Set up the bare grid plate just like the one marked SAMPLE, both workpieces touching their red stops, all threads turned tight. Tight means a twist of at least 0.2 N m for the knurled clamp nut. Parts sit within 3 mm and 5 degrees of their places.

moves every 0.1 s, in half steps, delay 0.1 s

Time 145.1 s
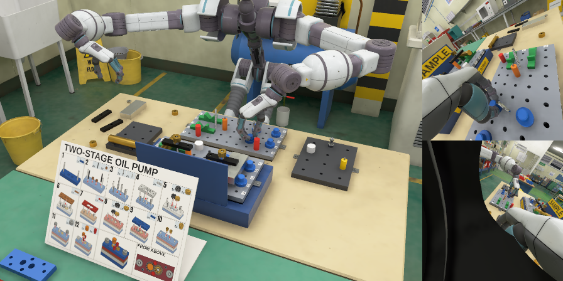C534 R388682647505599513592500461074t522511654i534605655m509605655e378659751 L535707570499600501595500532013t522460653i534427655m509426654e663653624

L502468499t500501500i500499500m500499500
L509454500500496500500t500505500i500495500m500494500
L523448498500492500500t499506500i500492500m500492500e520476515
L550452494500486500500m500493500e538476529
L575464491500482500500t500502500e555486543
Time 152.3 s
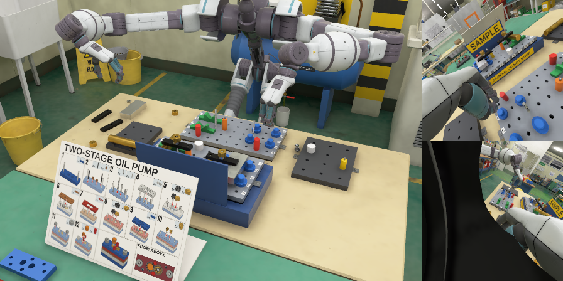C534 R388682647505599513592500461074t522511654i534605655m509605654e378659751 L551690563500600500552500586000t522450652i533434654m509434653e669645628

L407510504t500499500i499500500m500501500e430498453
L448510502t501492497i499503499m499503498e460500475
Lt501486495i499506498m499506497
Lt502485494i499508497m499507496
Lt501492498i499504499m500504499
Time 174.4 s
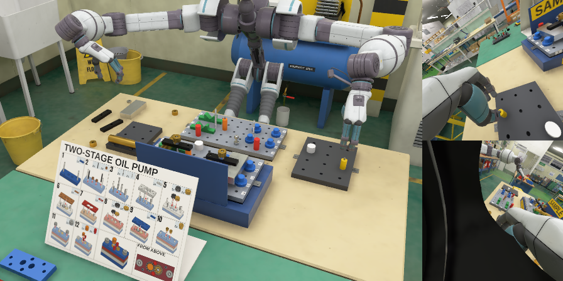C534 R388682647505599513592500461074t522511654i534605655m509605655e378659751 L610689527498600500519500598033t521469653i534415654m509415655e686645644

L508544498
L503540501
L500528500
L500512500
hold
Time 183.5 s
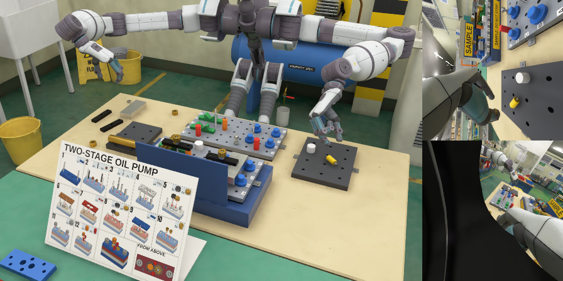C534 R388682647505599513592500461074t522511654i534605655m509605655e377659751 L603694539533568435589500545015t521467653i523417655m509446593e696651657

L501538502491510495500
L501534502494506496500
L501530502
L500522500498502501500
hold
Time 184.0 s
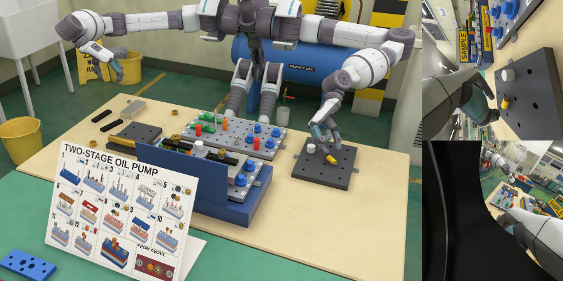C534 R388682647505599513592500461074t522511654i534605655m509605655e377659751 L603703539530562428592500538015t521467653i523417655m509446593e698653659

hold
hold
hold
L500512500
L500524500
L500530500
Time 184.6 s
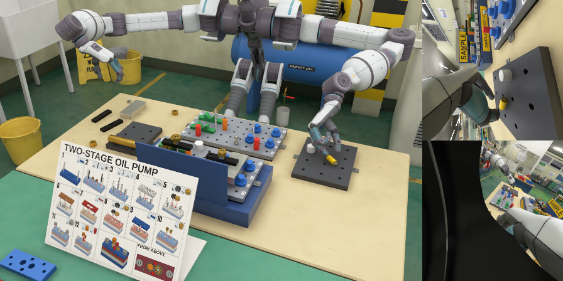C534 R388682647505599513592500461074t522511654i534605655m509605655e378659751 L603705538529562427593500538015t521467653i523417655m509446593e698654659

L500528500
L500520500
L502514499
hold
L500502500
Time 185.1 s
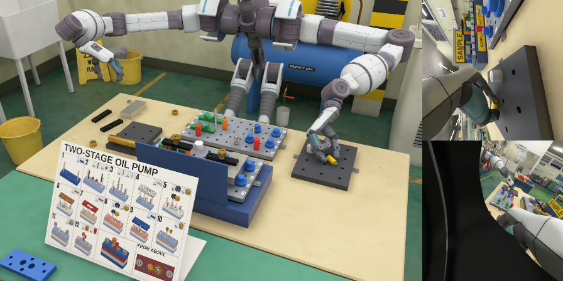C534 R388682647505599513592500461074t522511654i534605655m509605655e378659751 L603711538529562427593500538015t521467653i523417655m509446593e697655658

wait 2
L500500500t500496500i500503500
Lt500495500i500505500
Lt500495500
Lt500496500i500505500
Lt500496500i500505500
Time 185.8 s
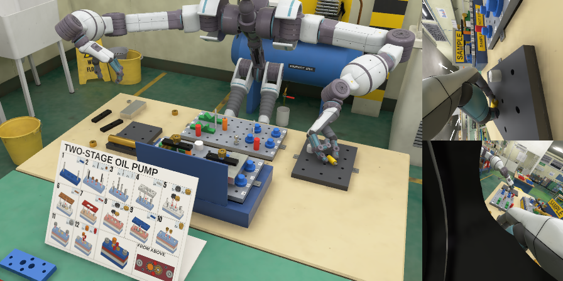C534 R388682647505599513592500461074t522511654i534605655m509605655e378659751 L603712538529562427593500538009t521462653i523421655m509446593e697655658

Lt500496500i501505500
Lt500499500i500502500
Lt501495498i501506498m500500499
Lt501490497i502510497m500501496
Lt501487496i502513496
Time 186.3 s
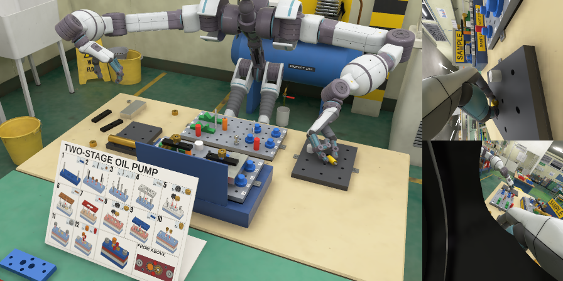C534 R388682647505599513592500461074t522511654i534605655m509605655e377659751 L603712538529562427593500538005t521460654i524424655m509446593e697655658

L500498500i502512496m500500496
L500494500i502513496m500500496
L500488500t502487497m500500496
L500482500m500500496
L500474500
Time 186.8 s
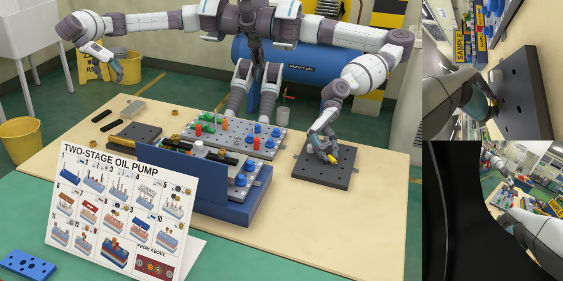C534 R388682647505599513592500461074t522511654i534605655m509605655e377659751 L603711538529562427593500538003t521459653i524426655m509446586e697655659

L500466500m500500496e504488503
L501470502
Lm500500497
Lm500499498
hold
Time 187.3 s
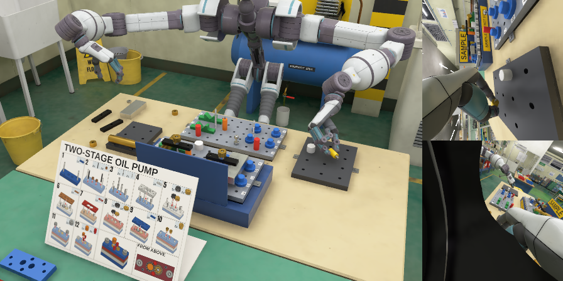C534 R388682647505599513592500461074t522511654i534605655m509605655e377659751 L603704539529562427593500538003t522459653i524425655m509446581e698653659

hold
L497480499503500501500
L496460500508498503500
L490438502514496507500
L484430508519494509500
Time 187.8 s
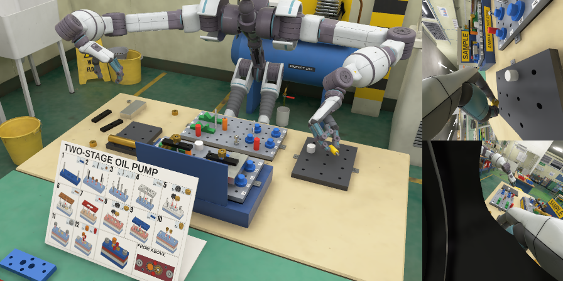C534 R388682647505599513592500461074t522511654i534605655m509605655e377659751 L602699539529565430592500538004t522459653i524425655m509445579e698652659

L469418514525494511500
Re500502500 L455418521531492514500e474466463
L441426530534490517500
L436438532536490516500
L432456534536490516500
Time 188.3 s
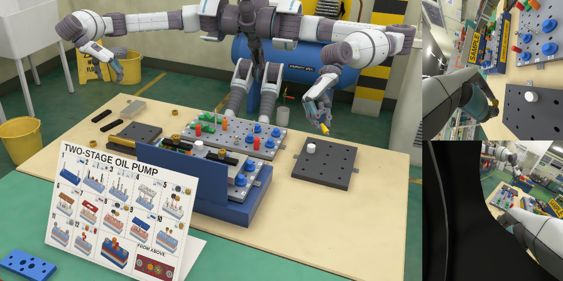C534 R388682647505599513592500461074t522511654i534605655m509605655e378659750 L592680545524583450590501544004t522459653i524425655m509445579e693646652

L432466534534490517500
L432476534535488519500e464476461
L432480534533490520500e467474467
L432488534533490520500
L434492533534490522500
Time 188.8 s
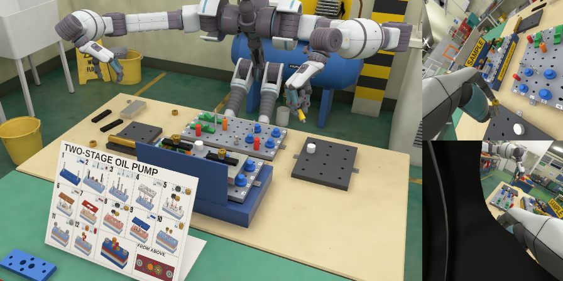C534 R388682647505599513592500461074t522511654i534605655m509605655e378659750 L574673556512597481585499552004t522459653i524425655m509445579e683639642

L434496533532490522500
L434498533532490522500
L433504536532490522500
L433508536531490523500e481500482
L434516538529490524500
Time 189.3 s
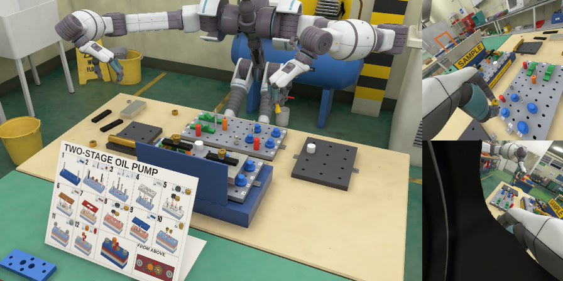C534 R388682647505599513592500461074t522511654i534605655m509605655e378659750 L555673567494599511580498559004t522459653i524425655m509445579e676639635

L432522538530490526500
L430536539530490526500
L433550536530490526500
L444572531527492525500e497538493
L456584525524492524500e501538497
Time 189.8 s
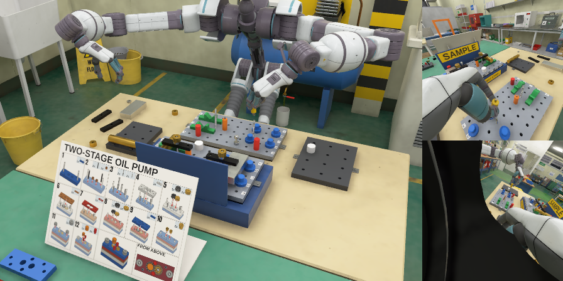C534 R388682647505599513592500461074t522511654i534605655m509605655e378659750 L536682578472589535575498566004t522459653i524425655m509445579e672643631

L476580515517494518500
L492566506510496513500
L500550500505496506500
L500538500504498503500
L501532502
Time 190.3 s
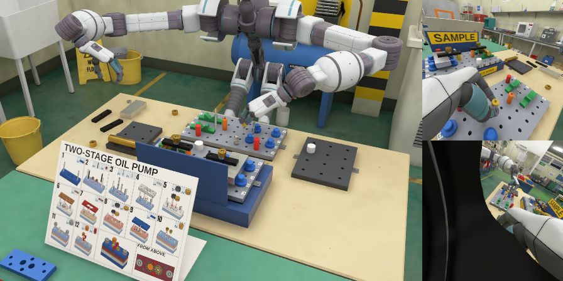C534 R388682647505599513592500461074t522511654i534605655m509605655e377659750 L531698581461581544573498569004t522459653i524425655m509445579e672652630

L500526500
L500516500
hold
hold
hold
L501502502
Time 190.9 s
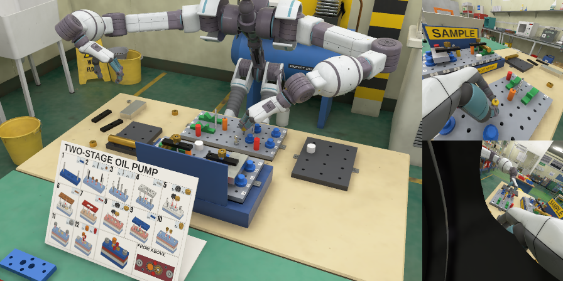C534 R388682647505599513592500461074t522511654i534605655m509605655e377659750 L531703581460580545573498569004t522459653i524425655m509445579e672654630

L501504502501500502500
L501506502
L500504500
L500506500
L500506500t503487496m500499499
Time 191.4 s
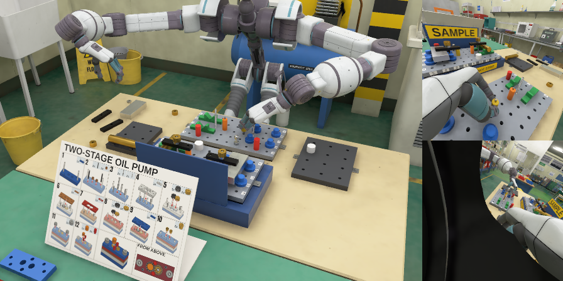C534 R388682647505599513592500461074t522511654i534605655m509605655e377659750 L531704581460580545573498569004t522459653i524425655m509445579e672655630

L500510500
L500512500e500496500
L500514500
L500512500
hold
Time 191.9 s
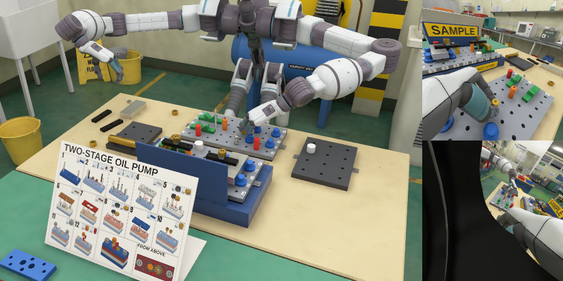C534 R388682647505599513592500461074t522511654i534605655m509605655e378659750 L531707581460580545573498569004t522459653i524425655m509444579e672655630

hold
hold
Lt502491497i501509497
L500498500t500497499i500503499
L500496500t500501500i500499500
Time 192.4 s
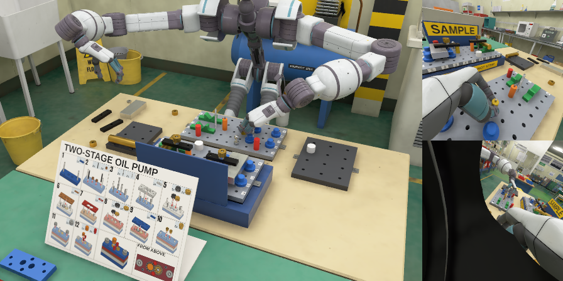C534 R388682647505599513592500461074t522511654i534605655m509605655e378659750 L531708581460580545573498569004t522459653i524425655m509444579e672655630

hold
L500496500
L500496500t500501500i500499500
L500488500t501503500i500497500
L500480500t500506500i499494500m500502503
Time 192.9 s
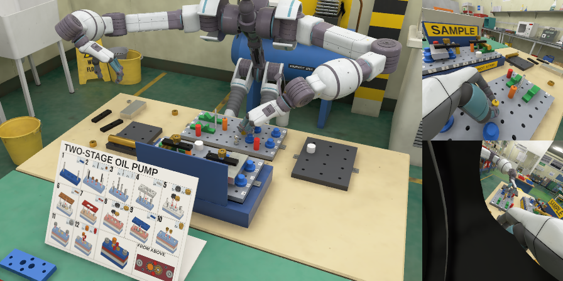C534 R388682647505599513592500461074t522511654i534605655m509605654e378659750 L531707581460580545573498569007t521461653i524423655m509444579e672655630

L500464500i499496500m500500505
L500450500t499502500m500499508
L500436500m500500504
L502432499501498497500m500503506e504470503
L511440495498490492500m500502505e508464507
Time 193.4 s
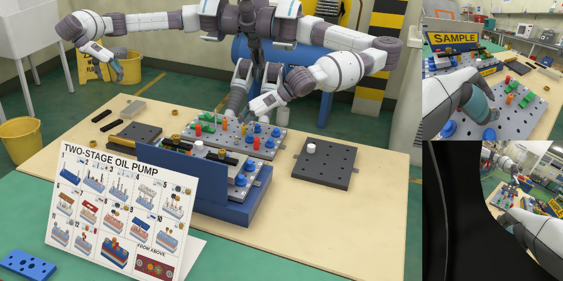C534 R388682647505599513592500461074t522511654i534605655m509605655e378659750 L531695581460580545573498569014t521466653i523418655m509445586e673652631

L522454490494484487500m500500506e516464515
L530462488492480484500m500500503
L530464488492480484500m500499502
L528464489492480484500
L526466490492480484500
